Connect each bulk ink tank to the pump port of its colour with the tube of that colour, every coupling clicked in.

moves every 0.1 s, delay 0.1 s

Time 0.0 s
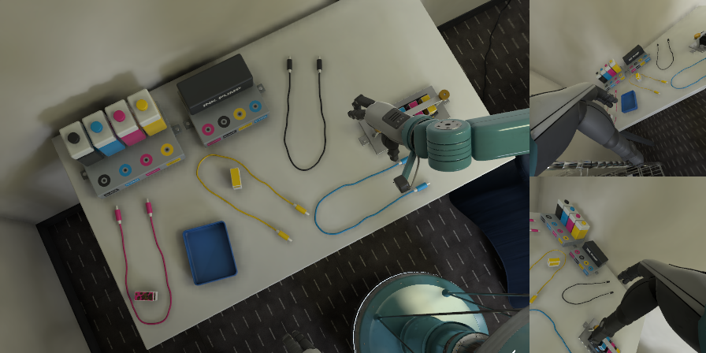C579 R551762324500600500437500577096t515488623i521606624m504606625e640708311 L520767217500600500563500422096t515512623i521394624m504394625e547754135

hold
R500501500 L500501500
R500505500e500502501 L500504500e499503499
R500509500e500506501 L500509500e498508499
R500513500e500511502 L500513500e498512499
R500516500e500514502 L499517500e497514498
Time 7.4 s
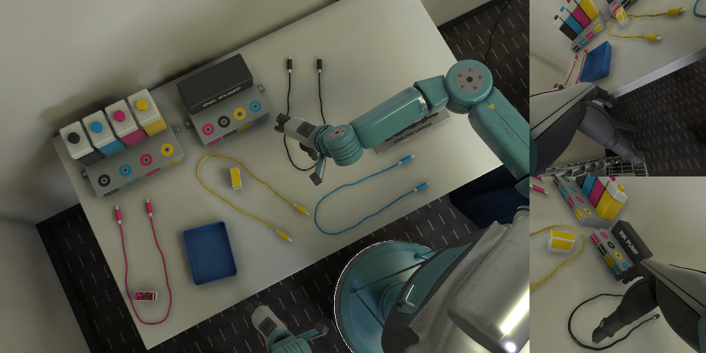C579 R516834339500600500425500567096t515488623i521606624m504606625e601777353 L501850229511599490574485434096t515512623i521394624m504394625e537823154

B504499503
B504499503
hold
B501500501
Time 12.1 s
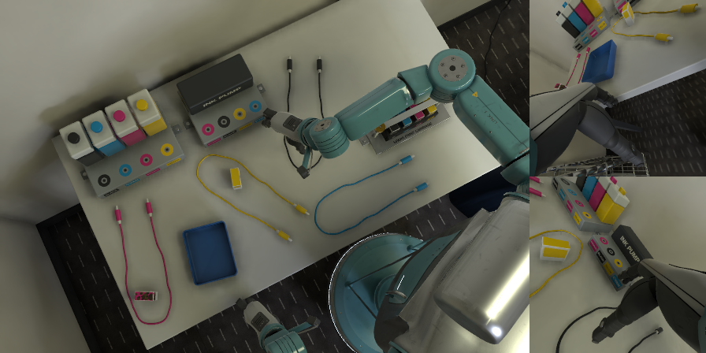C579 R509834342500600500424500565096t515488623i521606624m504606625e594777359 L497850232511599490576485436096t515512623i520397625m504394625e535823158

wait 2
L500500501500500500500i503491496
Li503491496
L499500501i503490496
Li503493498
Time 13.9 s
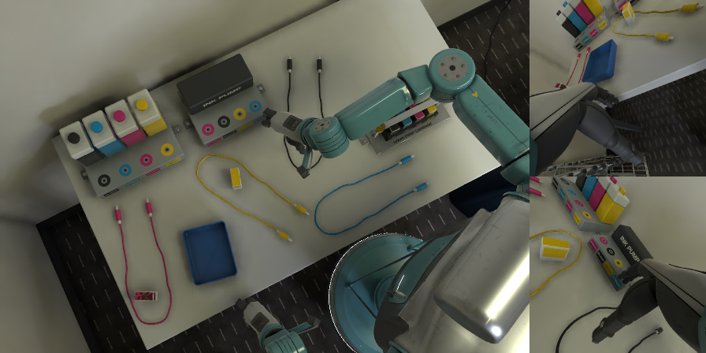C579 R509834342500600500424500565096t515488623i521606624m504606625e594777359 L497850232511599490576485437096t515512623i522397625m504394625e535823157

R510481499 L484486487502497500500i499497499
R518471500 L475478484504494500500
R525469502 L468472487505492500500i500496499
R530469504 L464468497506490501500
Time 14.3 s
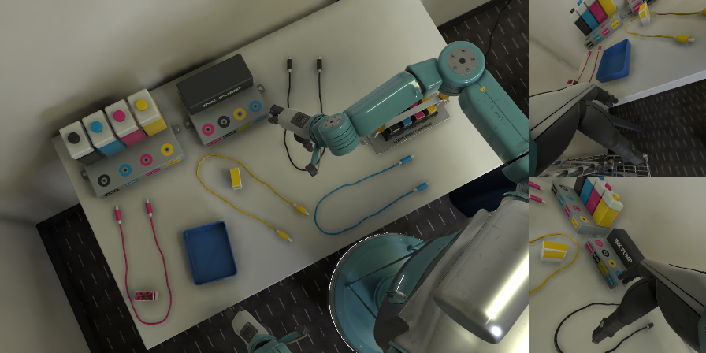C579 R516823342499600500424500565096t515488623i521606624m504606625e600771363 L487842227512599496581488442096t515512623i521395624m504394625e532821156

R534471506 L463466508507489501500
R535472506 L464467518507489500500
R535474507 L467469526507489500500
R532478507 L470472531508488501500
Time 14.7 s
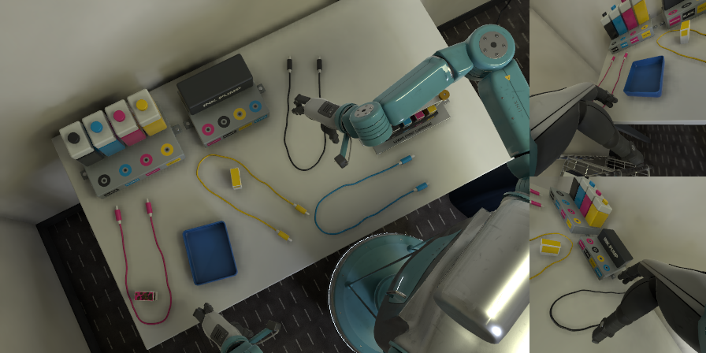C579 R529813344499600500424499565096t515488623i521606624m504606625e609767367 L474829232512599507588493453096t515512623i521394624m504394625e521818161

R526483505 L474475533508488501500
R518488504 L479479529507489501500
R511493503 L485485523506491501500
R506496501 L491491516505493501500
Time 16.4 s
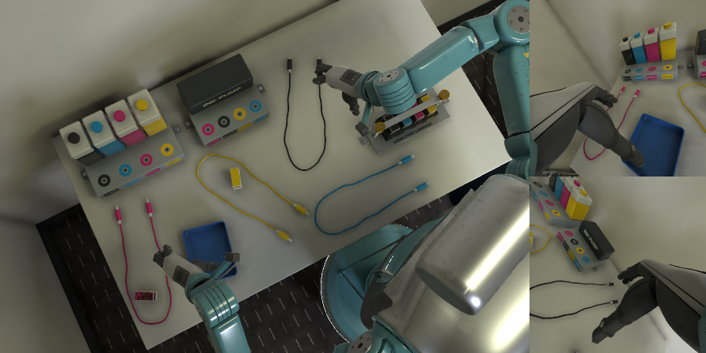C579 R538805365500600500428500570096t515488623i521606624m504606625e620762384 L452817275509597524595499467096t515512623i521394624m504394625e490815201

B550489472
B542490476
B530493483
B516497491
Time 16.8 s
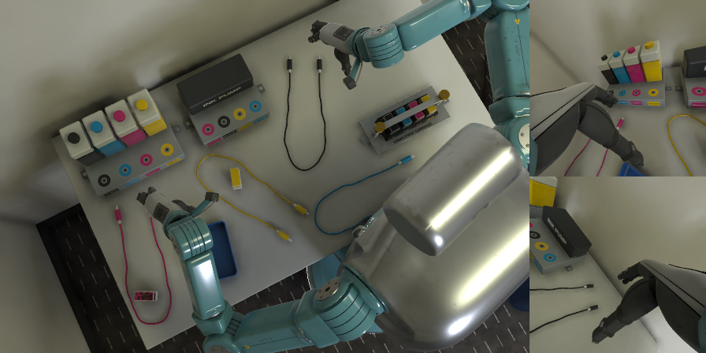C579 R536805387500600499434500575096t515488623i521606624m504606625e619762399 L443817303511597522592499460096t515512623i521394624m504394625e476815226

hold
hold
hold
L500500501
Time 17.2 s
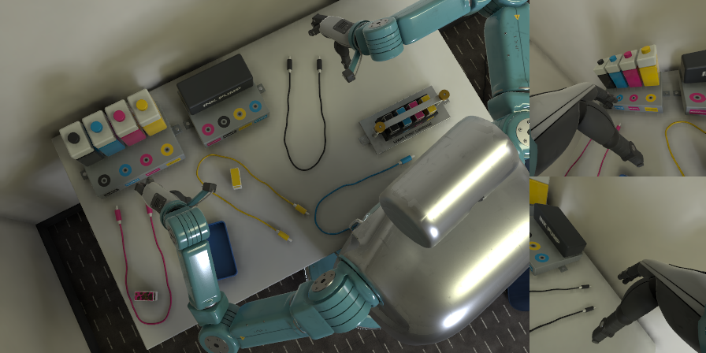C579 R536805387500600500434500575096t515488623i521606624m504606625e619762399 L443817303511597523592499460096t515512623i521394624m504394625e475815227

hold
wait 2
Lm500502500
Li498500500m500519499
Li496500500m500544485
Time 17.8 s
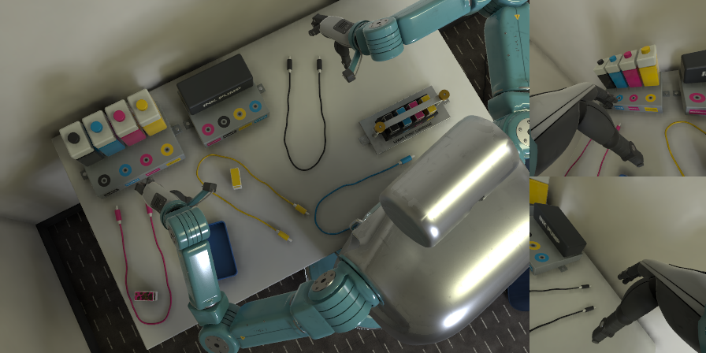C579 R536805387500600500434500575096t515488623i521606624m504606625e619762399 L443817304511597523592499460096t515512623i521394624m504395625e475815227

Li495500500m501556462
Li496500500m502543456
Lm502520467
hold
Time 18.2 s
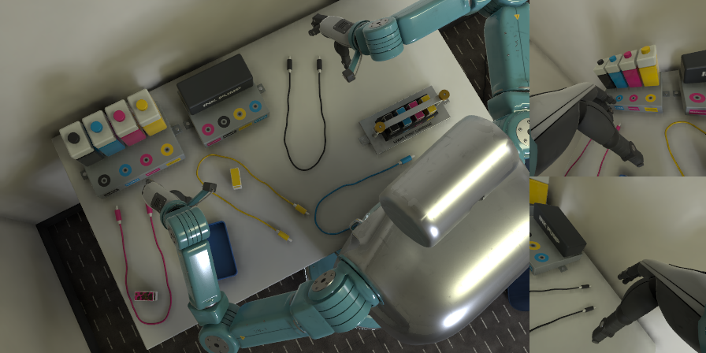C579 R536805387500600500434500575096t515488623i521606624m504606625e619762399 L443817304511597523592499460073t515512623i516395624m505454586e475815227

Lm501502493
Li500503501m500500495
L498497499501497500500t500494502i500511502
L494493496504493500500t500489501i500516500
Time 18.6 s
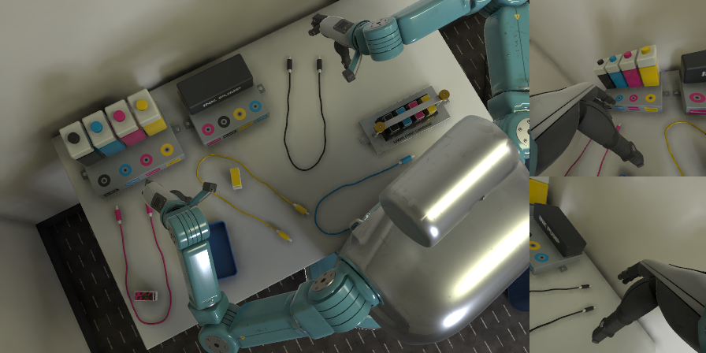C579 R536805387500600500434500575096t515488623i521606624m504606625e619762399 L443817304511597523592499460071t515512623i516396624m506457575e475815227

L488494493506490500500t500489501i500514497
L481501489507488500500t500489500i500511491
L473509485508486499500t500491496i500511483
L468516483508486499500t500489490i501511486
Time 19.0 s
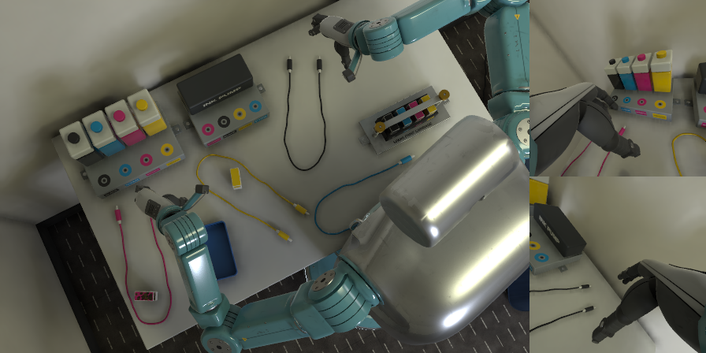C579 R536805387500600500434500575096t515488623i521606624m504606625e619762399 L436816301507594533597502475048t515499624i516415620m506456574e478818225

L466522482508486500500t500488483i501510491
L465526481508485500500t500491486i501510498
L466529481507486500500t501489491i501511500
L467531482507487500500t501489496i500505500
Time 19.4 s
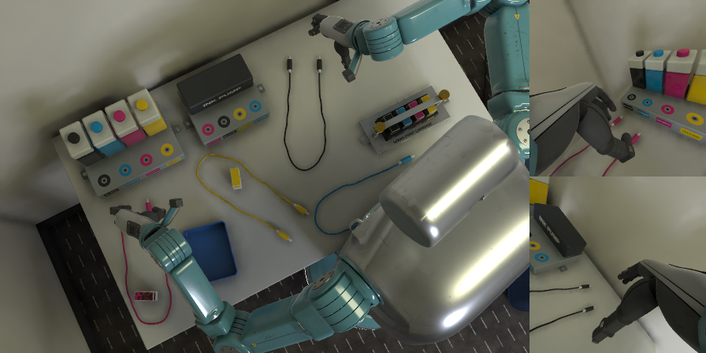C579 R536805387500600500434500575096t515488623i521606624m504606625e619762399 L421825293500589545600502497027t516485609i517429608m506456574e485823222

L470532484507487500500t501490499i500504500
L474533486507487500500i500501499
L481530490506489501500t500498499i501508497m500500499
L488526494504492501500t500504500i500501500m500500501
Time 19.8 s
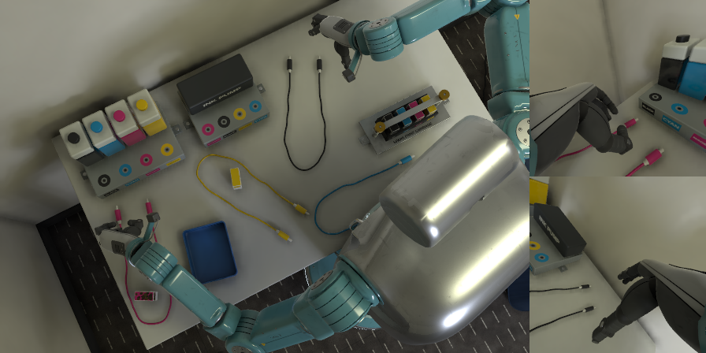C579 R536805387500600500434500575096t515488623i521606624m504606625e619762399 L409839287492584554599500515014t517474607i517434608m506457574e491829224

L493519496502495500500t500499500m500500501
L496512498501497500500t501495498i501503499m500499500
L498506499501498500500t501484494i502513493m500500497
L499503500t501498500i500499500m500500499
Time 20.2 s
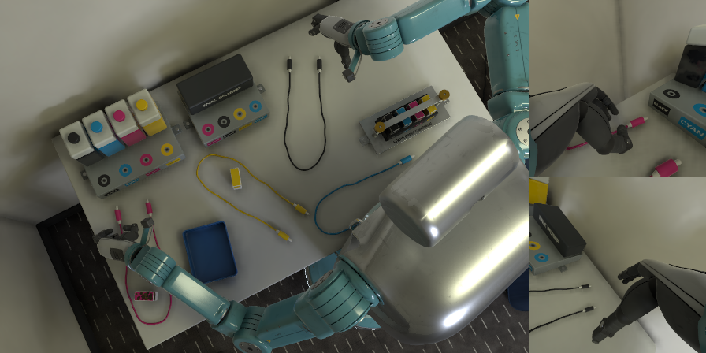C579 R536805387500600500434500575096t515488623i521606624m504606625e619762399 L406846286488582556598500522010t517472606i518437607m506456574e493831225

Lt500502502m500500501
L500501500t500506503m500500502
hold
L500500500
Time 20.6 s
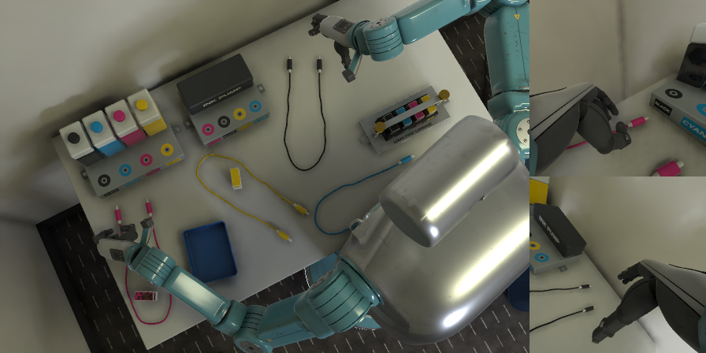C579 R536805387500600500434500575096t515488623i521606624m504606625e619762399 L405847286488582556598500522010t518471606i518435607m506456574e493831225

hold
L499501505
L497503512
L496506516
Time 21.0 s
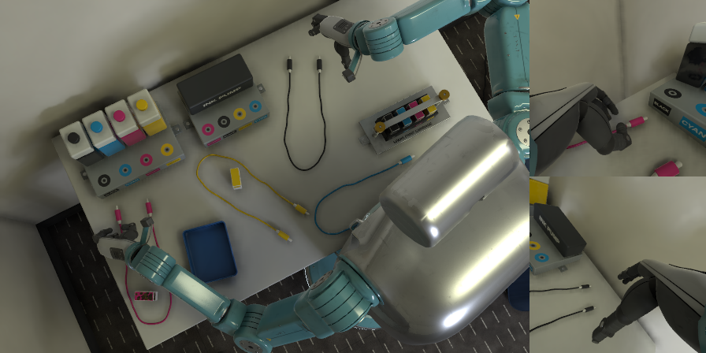C579 R536805387500600500434500575096t515488623i521606624m504606625e619762399 L405847288488582556598500522010t518471606i518435607m506456574e493831227

L497509516500500501500
L498511512
L498513508
L498511505
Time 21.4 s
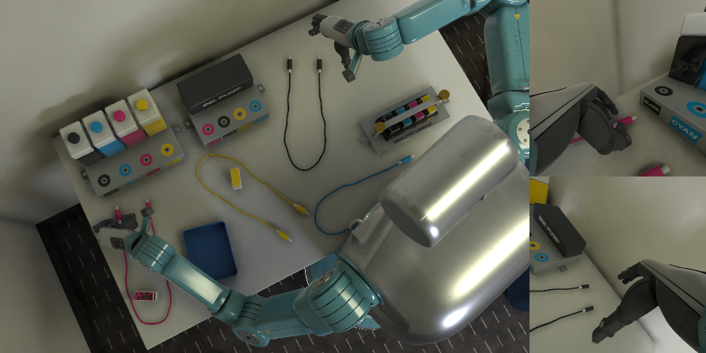C579 R536805387500600500434500575096t515488623i521606624m504606625e619762399 L404852293487582556598500522010t518471606i518435607m506456574e493832231

L500509503
L500506501
hold
hold
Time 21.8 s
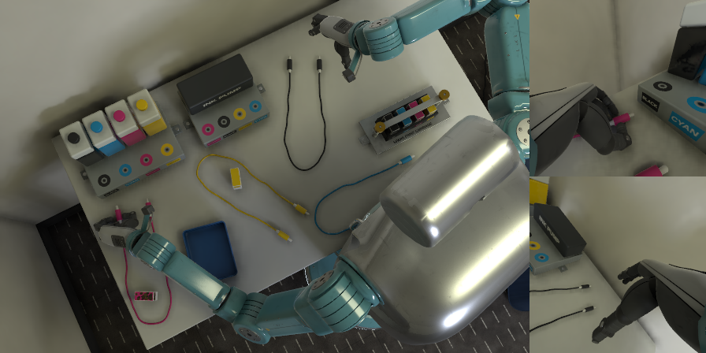C579 R536805387500600500434500575096t515488623i521606624m504606625e619762399 L404854294487582556598501522010t518471606i518435607m506457574e493832232

hold
hold
L500500500t499495500i500504500
L500499500
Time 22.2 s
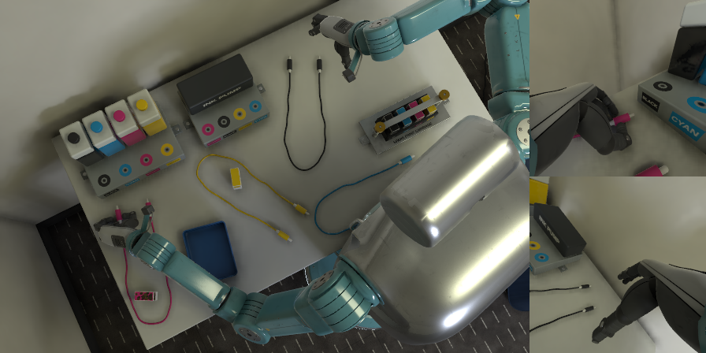C579 R536805387500600500434500575096t515488623i521606624m504606625e619762399 L404854294487582556598501522010t518471606i518435607m506457574e493832232

L500499500i500504500
Li500504500
Lt500498500i500504500
Lt500503500i500505500
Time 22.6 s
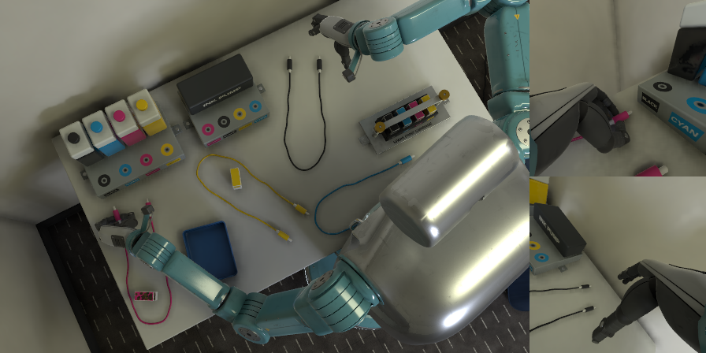C579 R536805387500600500434500575096t515488623i521606624m504606625e619762399 L404853294487582556598500522003t517467606i518440608m506457574e493832232

Lt501499498i501503498
Lt502491495i502509495m500500497
Lt502482491i503513491
Lt502482491i503514491m500500497
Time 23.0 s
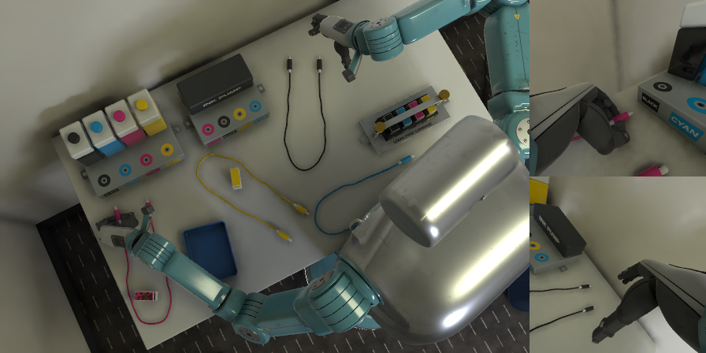C579 R536805387500600500434500575096t515488623i521606624m504606625e619762399 L404853294487582556598500522001t518466605i519442607m506456572e493832232

Lt502482491i503517490m500500497
Lm500500497
Lt503482490i504517489m500500497
Lm500500497
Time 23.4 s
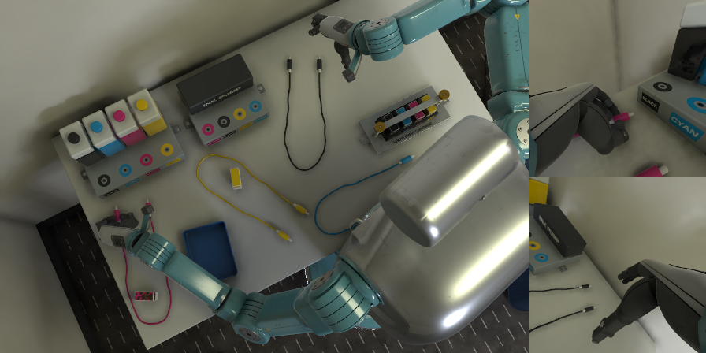C579 R536805387500600500434500575096t515488623i521606624m504606625e619762399 L404853294487582556598500522001t517465606i519442608m506456569e493832232

L500500500
Li504518488m500500497
hold
Lm500500497
L501497499
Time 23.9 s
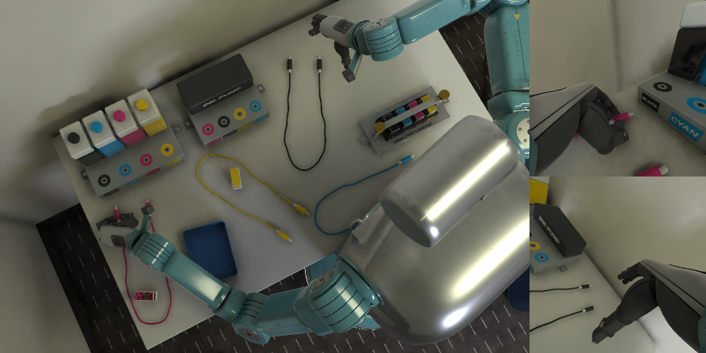C579 R536805387500600500434500575096t515488623i521606624m504606625e619762399 L404853294487582556598500522001t517465606i518442608m506456565e493832232

L503484497
L505470495499501501500m500499499
L507464493498506505500e494491482
L509463490497510509500
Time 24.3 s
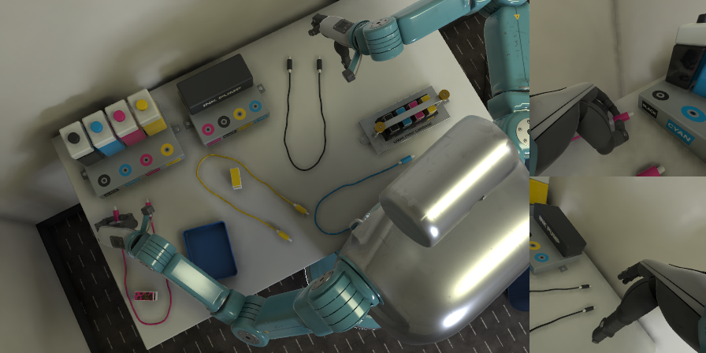C579 R536805387500600500434500575096t515488623i521606624m504606625e619762399 L406843292486582555598504519001t517465606i518442608m506456563e491830228

L511461488496512511500
L513458487495512512500
L514456485495513513500
L515456485496513513500
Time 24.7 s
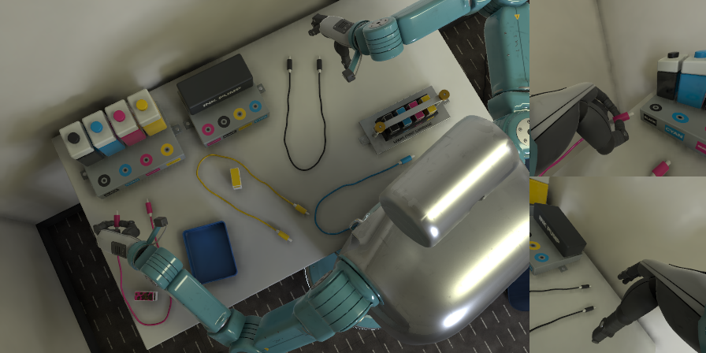C579 R536805387500600500434500575096t515488623i521606624m504606625e619762399 L411825286481583553597522500001t517465606i518442608m506455563e491825216

L516457485496513512500
L516457485495513512500
L516458485495513513500
L516460486496513513500
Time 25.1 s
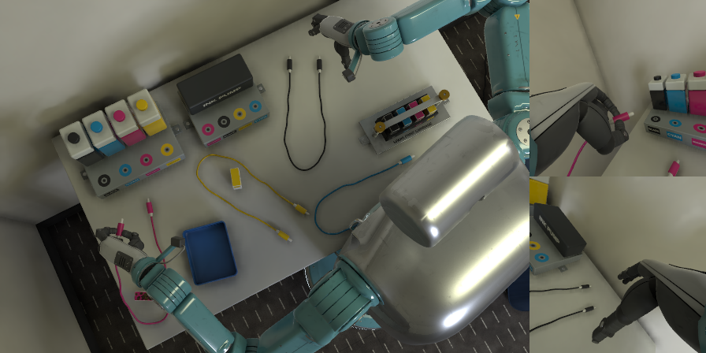C579 R536805387500600500434500575096t515488623i521606624m504606625e619762399 L417807280475582551590540480001t517465606i518442608m506455563e491819205

L516462488496513512500
L515463489495513512500
L514466490495513513500
L514469492496513513500
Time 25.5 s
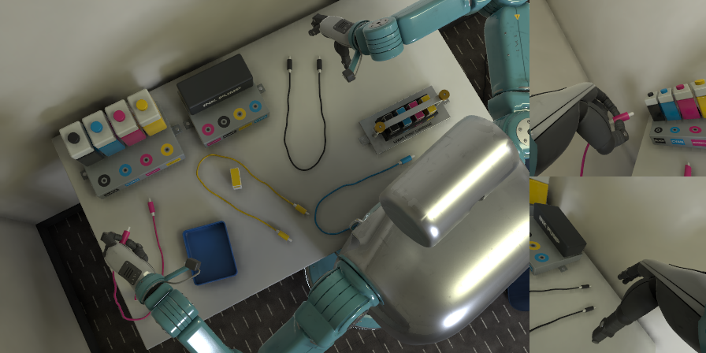C579 R536805387500600500434500575096t515488623i521606624m504606625e619762399 L423792275470581551577552463001t517465606i518442608m506455563e492814200

L512472494496513512500
L511474496495513512500
L510478498495513513500
L510481500496513513500
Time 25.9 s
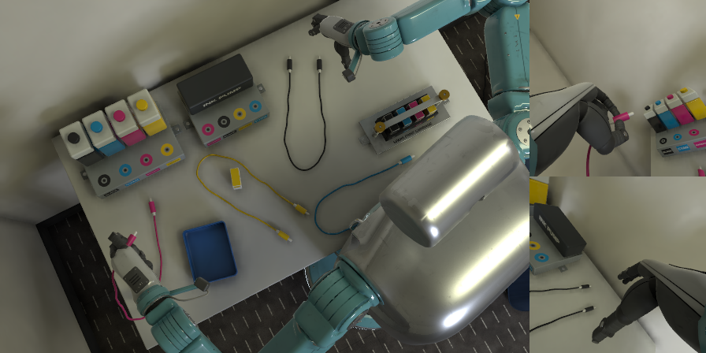C579 R536805387500600500434500575096t515488623i521606624m504606625e619762399 L429779273464578552554563444001t517465606i518442608m506455563e491810197

L508484502496513513500
L507488505495513513500
L506492508495513512500
L505495510496513512500
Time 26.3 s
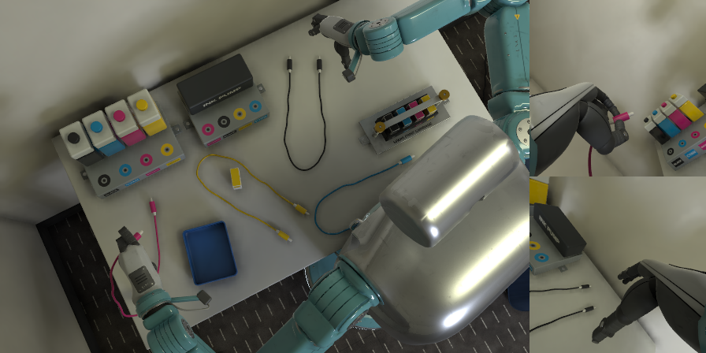C579 R536805387500600500434500575096t515488623i521606624m504606625e619762399 L432774275460574554529566431001t517465606i518442608m506455563e488808197

L503499512496512513500
L502502513495512513500
L501505516495513513500
L500509519495513513500
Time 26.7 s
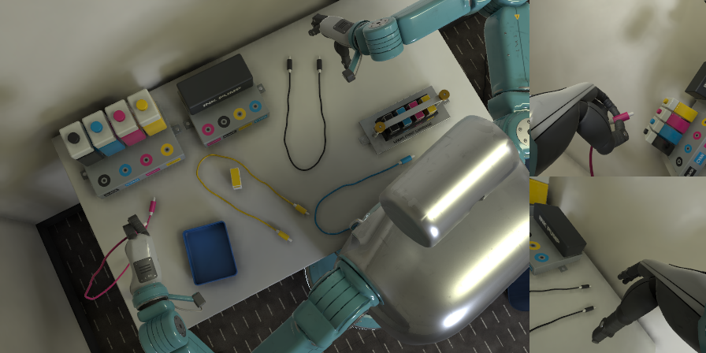C579 R536805387500600500434500575096t515488623i521606624m504606625e619762399 L433774281457570557503565424001t517465606i518442608m506455563e486807199

L498513521496513512500
L497515522496513512500
L496518524495513513500
L496521526495513513500
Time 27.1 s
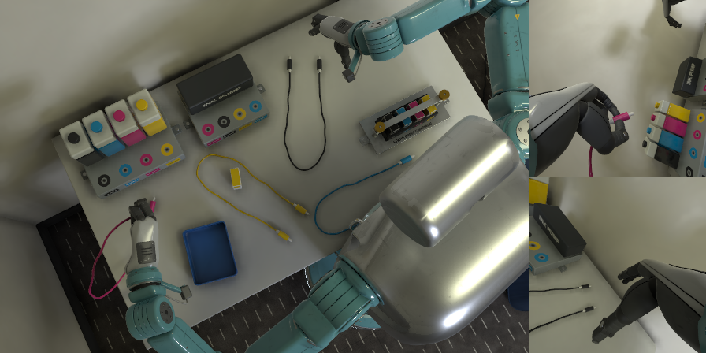C579 R536805387500600500434500575096t515488623i521606624m504606625e619762399 L432780290456565562476558422001t517465606i518442608m506455563e483806202

L495524527496513513500t503483491i504518487
L494527528496513513500
L493529529495513513500
L492530529495513513500
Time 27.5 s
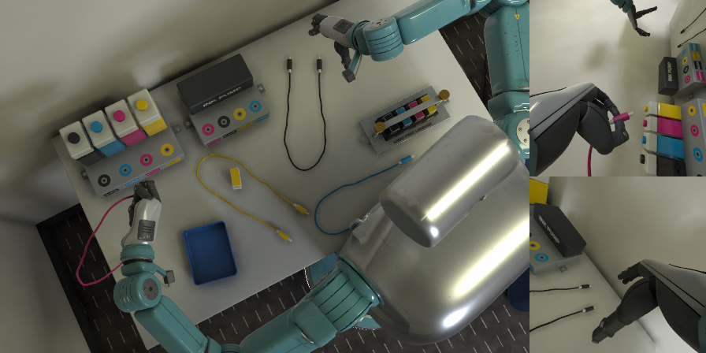C579 R536805387500600500434500575096t515488623i521606624m504606625e619762399 L429792303456561566451546426001t518465606i519442608m506455563e478805208

L491532529496512513500
L492534530496512513500
L492535529495513513500
L492534528495513513500
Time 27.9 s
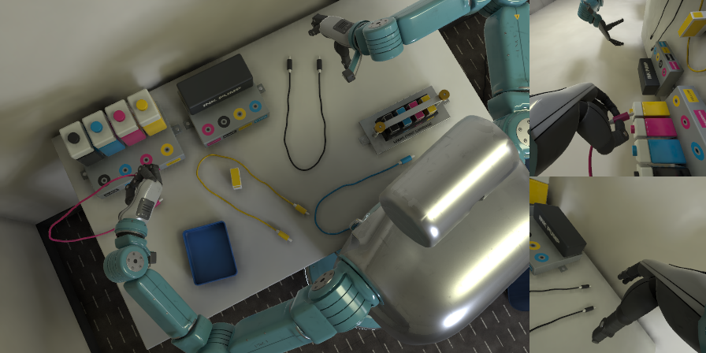C579 R536805387500600500434500575096t515488623i521606624m504606625e619762399 L426806316458557570431530434001t518465606i519442608m506455563e473808220

L492534526495512513500
L493534524495512513500
L494532520496512512500
L495530517496510511500
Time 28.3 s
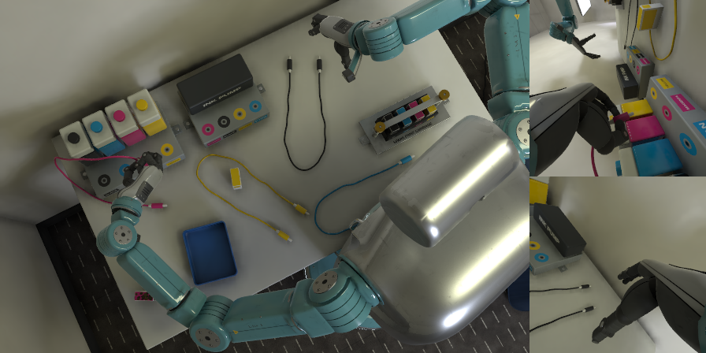C579 R536805387500600500434500575096t515488623i521606624m504606625e619762399 L423820326461554575416511448001t518465606i519442608m506455563e470811234

L496527512497507508500
L498524508498504505500
L499517504
L499510503
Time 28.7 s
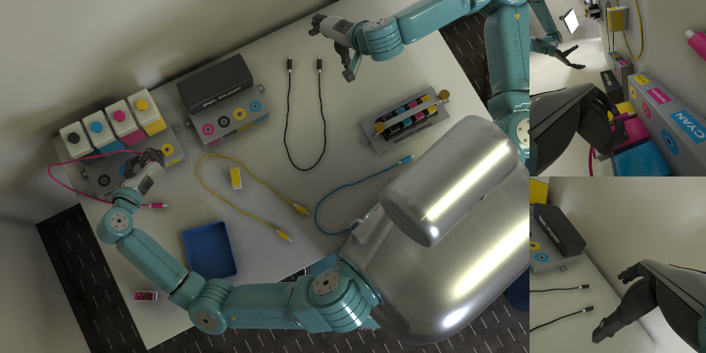C579 R536805387500600500434500575096t515488623i521606624m504606625e619762399 L422830330462553576411503454001t518465606i519442608m506455563e470812240

L499505501500500501500
hold
L500501500
hold
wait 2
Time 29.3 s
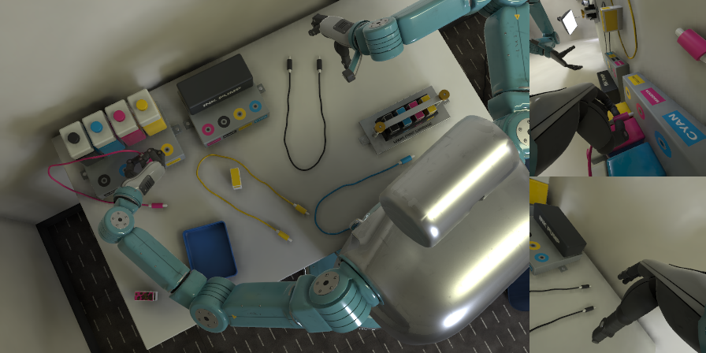C579 R536805387500600500434500575096t515488623i521606624m504606625e619762399 L422832331462553576411502454001t518465606i519442608m506455563e471812241

L500500500502500501500
L500501499504500502500
L500504499
L500507500
L500508501501500500500
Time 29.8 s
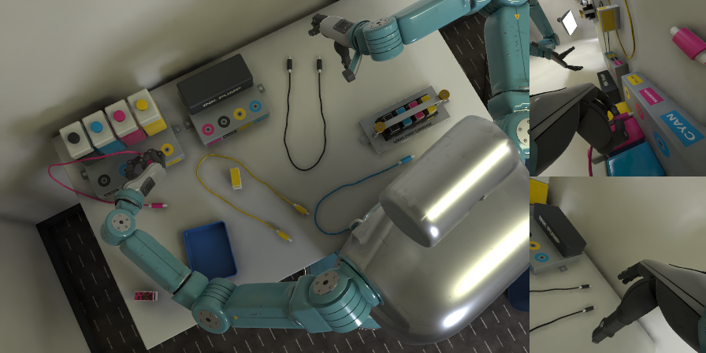C579 R536805387500600500434500575096t515488623i521606624m504606625e619762399 L422833331461549578411502454001t518465606i519442608m506455563e472814240

L500506500
L500504499
L500502498
L500502499
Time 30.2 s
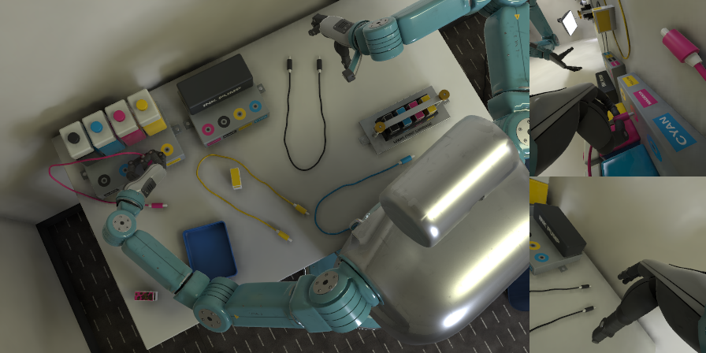C579 R536805387500600500434500575096t515488623i521606624m504606625e619762399 L422835331461549578411503454001t518465606i519442608m506455563e473815241

L500502499i504518486
L500504500
L500505501
L500505501
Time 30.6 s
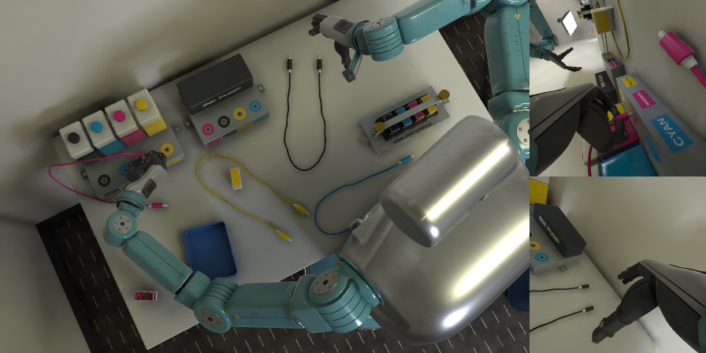C579 R536805387500600500434500575096t515488623i521606624m504606625e619762399 L422836330461548578411503454001t517465606i518442608m506455563e473815241

hold
hold
L501507500t504480489i505520484
L501510500500500499500t504477486i506523481
L501512501501500498500t505476485i506523480
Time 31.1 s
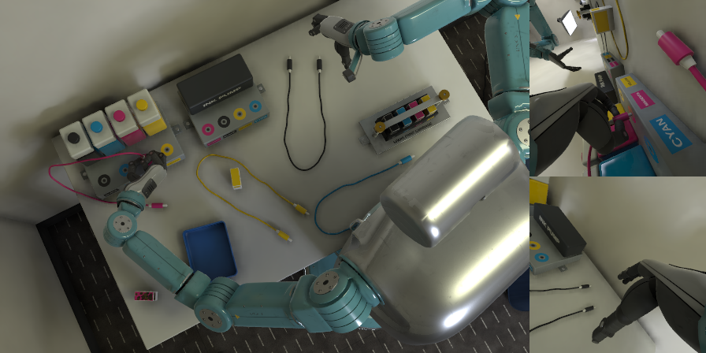C579 R536805387500600500434500575096t515488623i521606624m504606625e619762399 L422836330461548578411503454001t517465606i518442608m506455563e473815241

L501514500t505475484i506525479
L502516500499501498500t506475485
L502518500499501498500t506474483i506524482
hold
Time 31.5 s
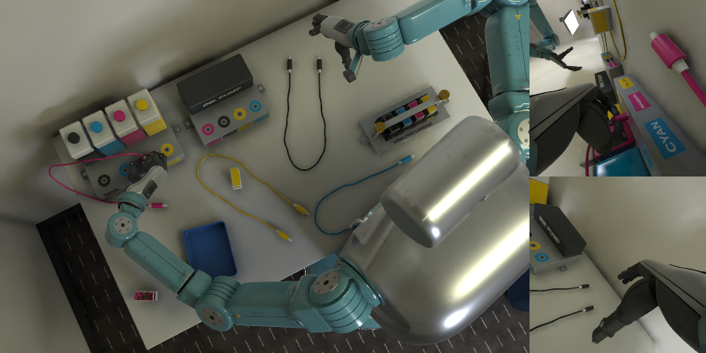C579 R536805387500600500434500575096t515488623i521606624m504606625e619762399 L422838331462548579411505454001t515465606i518442608m506455563e473816242

L502514500
hold
hold
L503508500
L503503500e499499495
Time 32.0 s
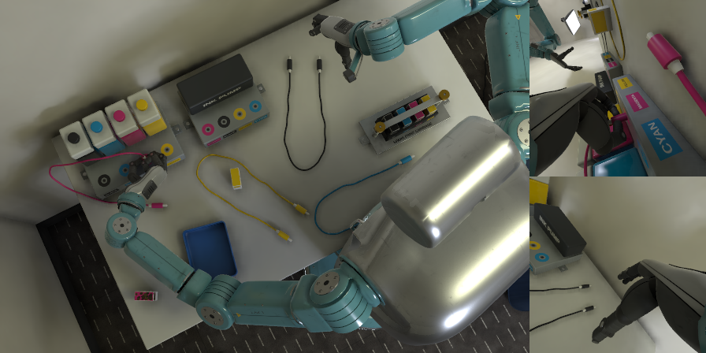C579 R536805387500600500434500575096t515488623i521606624m504606625e619762399 L422838331462548579411506454000t514464606i518442608m506455563e473816242

L502500501
L502497501
L502497501
hold
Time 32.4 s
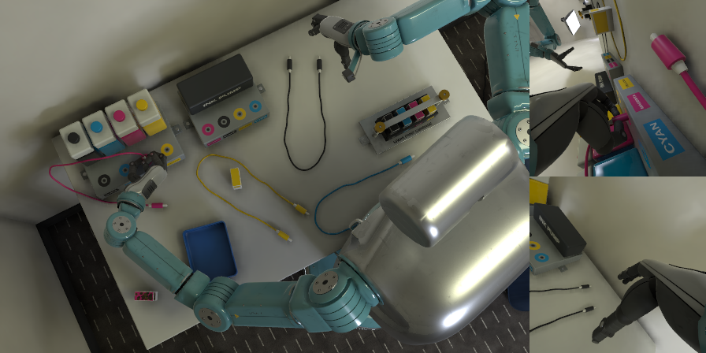C579 R536805387500600500434500575096t515488623i521606624m504606625e619762399 L422838330463549579411505455001t516465606i518443608m506455563e473815241

hold
L501500500500500500500t506474481i506524481
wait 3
L500500500
hold
hold
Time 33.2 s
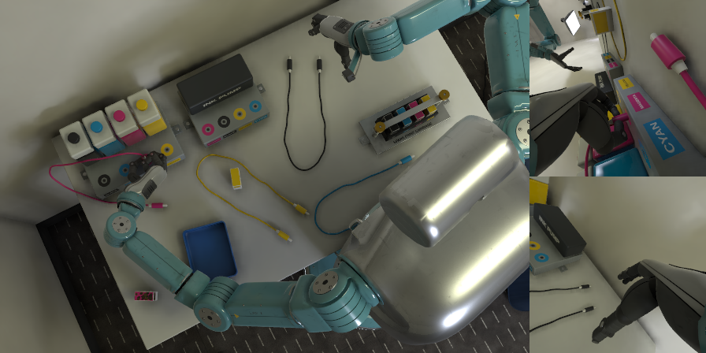C579 R536805387500600500434500575096t515488623i521606624m504606625e619762399 L422838330463549579411505455001t516465606i518443608m506455563e473815241

hold
Lt503481488i504518488
Lt501494497i501506497
Lt500501500i500499500
Lt500502500
Lt500502500i500498500
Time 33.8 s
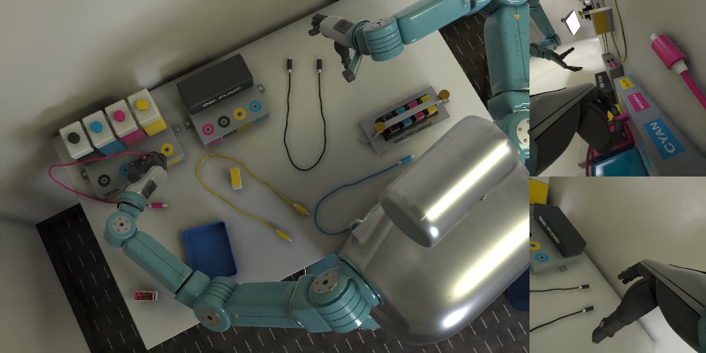C579 R536805387500600500434500575096t515488623i521606624m504606625e619762399 L422838330463549579411505455003t515466607i518441609m506455563e473815241

Lt501503500i500498500
Lt500506500i499493499m500501502
Lt501507501i499493499m500501506
Lt501503500i499496499m500502507
Lt502500500i500499500m500501507
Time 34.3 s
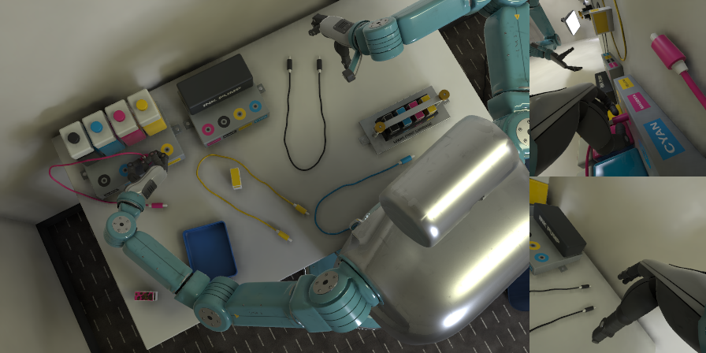C579 R536805387500600500434500575096t515488623i521606624m504606625e619762399 L422838330463549579411505455012t516473607i517435608m506457567e473815241

L501499499m500500506
L503498495t501499500
L506495490
L508491485
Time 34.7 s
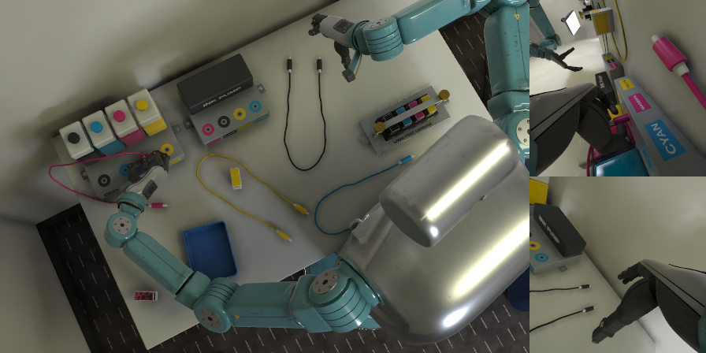C579 R536805387500600500434500575096t515488623i521606624m504606625e619762399 L423837329463549579411505455011t518472607i518434608m506457573e473815238

L509486482500499500500
L507481487498495500500
L505476494496490501500
L504472499494488502500
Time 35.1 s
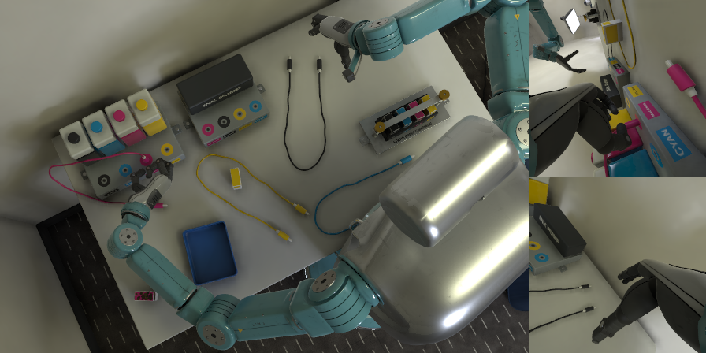C579 R536805387500600500434500575096t515488623i521606624m504606625e619762399 L426831323458551575414504450011t518472607i518434608m506457574e474814228

L503469502493486502500
L501468505493485502500
L500468507493485501500
L499468508493485501500
